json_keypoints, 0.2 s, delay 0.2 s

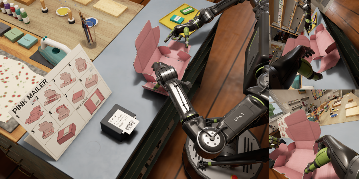R 439 -162 952, 11 86 -50, 99 -12 0, 72, tips 15 -13 123, 15 104 124, 6 43 74, -10 40 66, -21 39 60. L 473 139 983, 36 -6 -93, 0 100 -7, 80, tips 15 1 125, 21 -94 126, 4 -95 125, -13 -95 121, -27 -95 107. Base. Camera 341 941 1955, 18 -59 -79, -96 -28 -1
{"right": {"points": [426.3, -265.3, 1011.6, 393.6, -156.6, 951.5, 484.4, -167.6, 951.8], "thumb": [14.8, -12.7, 122.8], "index": [15.4, 104.4, 124.2], "middle": [5.9, 43.3, 74.1], "ring": [-10.1, 40.2, 66.1], "little": [-21.2, 38.9, 59.8]}, "left": {"points": [429.6, 146.7, 1094.5, 472.6, 188.9, 979.2, 472.9, 89.0, 986.3], "thumb": [15.2, 0.6, 124.6], "index": [21.4, -94.4, 125.6], "middle": [4.2, -94.7, 125.5], "ring": [-12.6, -94.9, 121.3], "little": [-27.4, -95.1, 107.0]}, "base": [0.0, 0.0, 0.000]}

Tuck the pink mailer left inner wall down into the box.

{"right": {"points": [423.7, -258.5, 987.9, 396.2, -136.6, 958.4, 486.5, -150.9, 956.7], "thumb": [14.7, -12.6, 122.9], "index": [15.4, 105.1, 124.3], "middle": [5.9, 43.3, 74.0], "ring": [-10.1, 40.1, 66.6], "little": [-20.5, 38.1, 60.2]}, "left": {"points": [432.3, 245.2, 1055.5, 505.8, 275.3, 952.5, 497.7, 176.1, 966.7], "thumb": [15.3, 0.6, 124.6], "index": [21.4, -94.6, 125.6], "middle": [4.1, -95.4, 125.5], "ring": [-12.6, -95.1, 121.3], "little": [-27.5, -96.0, 106.6]}, "base": [0.0, 0.1, 0.000]}
